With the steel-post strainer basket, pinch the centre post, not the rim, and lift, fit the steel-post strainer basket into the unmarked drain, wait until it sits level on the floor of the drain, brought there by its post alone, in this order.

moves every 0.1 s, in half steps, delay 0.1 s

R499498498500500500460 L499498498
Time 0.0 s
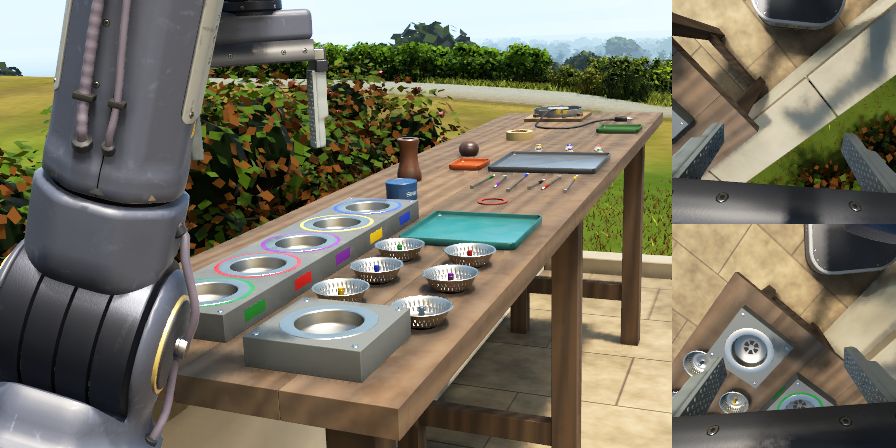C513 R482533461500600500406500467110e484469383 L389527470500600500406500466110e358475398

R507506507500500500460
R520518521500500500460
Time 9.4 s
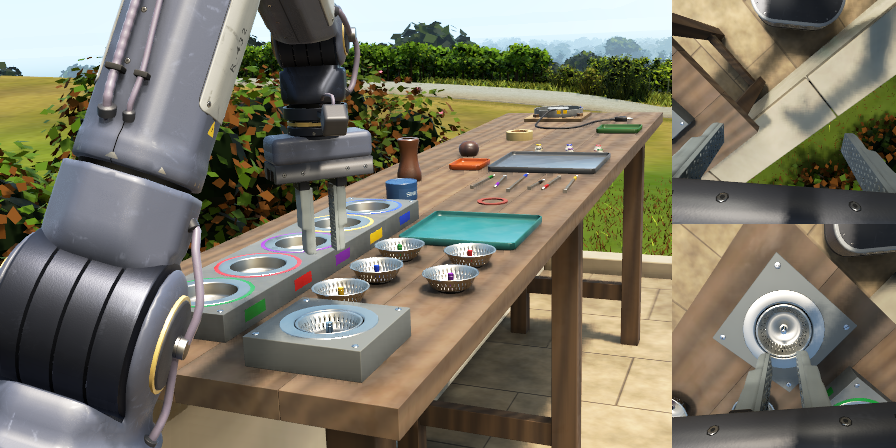C513 R496565488500600500406500467023e487474417 L389527470500600500406500466110e358475398

hold
hold
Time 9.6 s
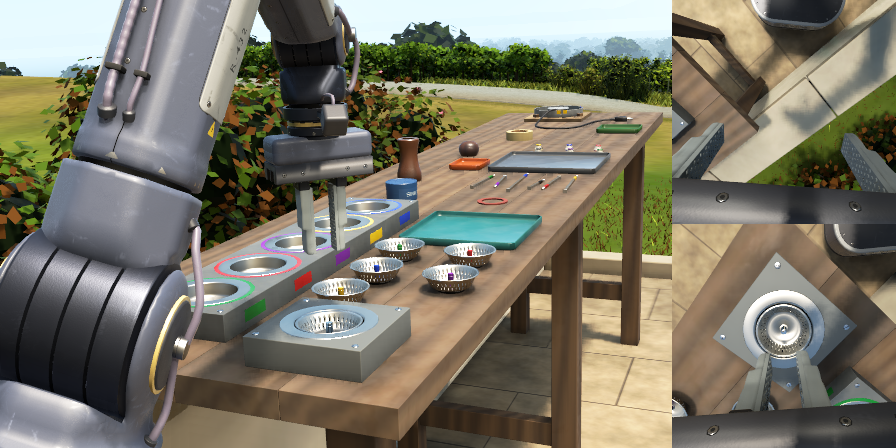C513 R496565488500600500406500467023e487474417 L389527470500600500406500466110e358475398

hold
hold
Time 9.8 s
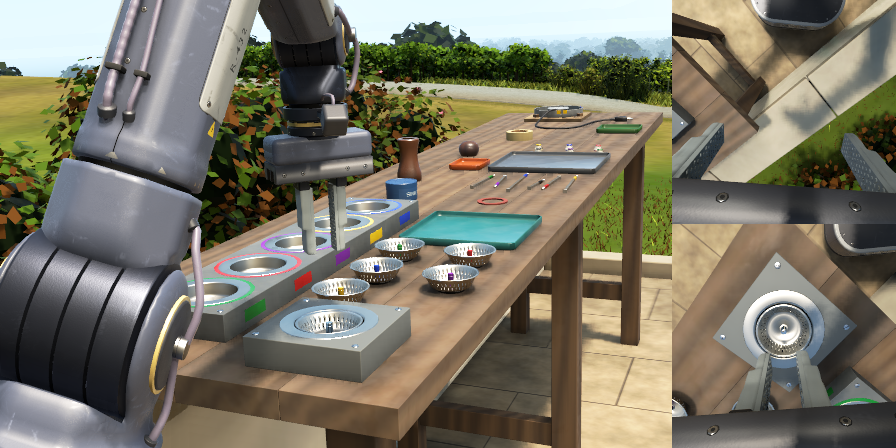C513 R496565488500600500406500467023e487474417 L389527470500600500406500466110e358475398

hold
hold
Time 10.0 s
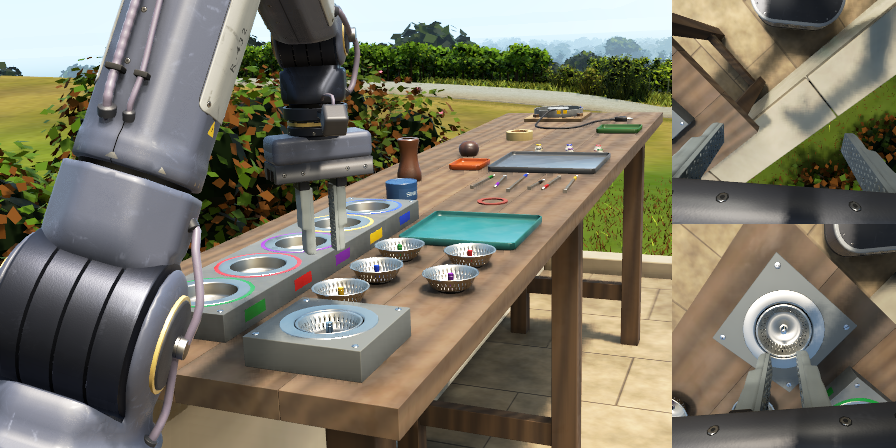C513 R496565488500600500406500467023e487474417 L389527470500600500406500466110e358475398

hold
hold
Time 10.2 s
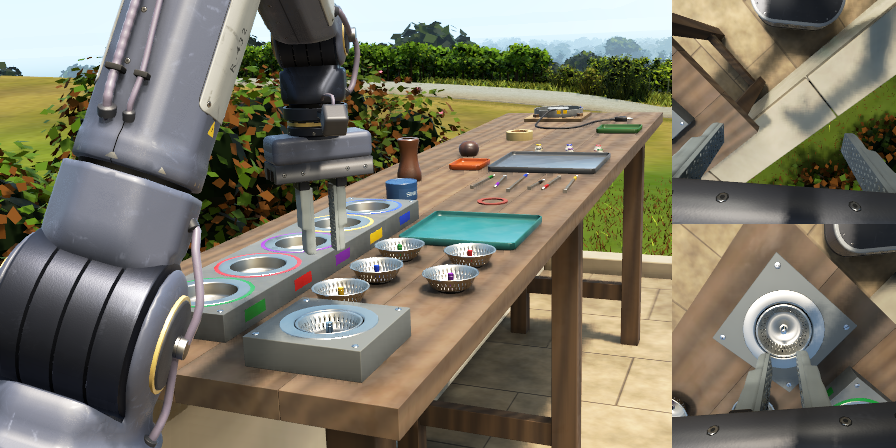C513 R496565488500600500406500467023e487474417 L389527470500600500406500466110e358475398

hold
hold
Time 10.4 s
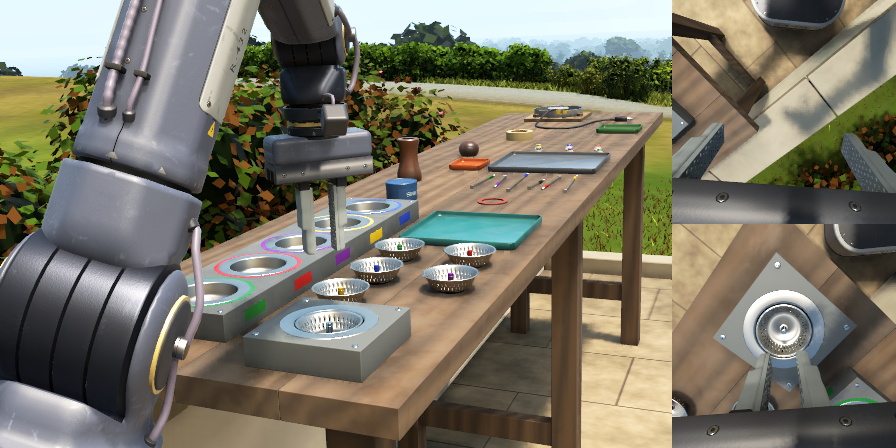C513 R496565488500600500406500467023e487474417 L389527470500600500406500466110e358475398

done
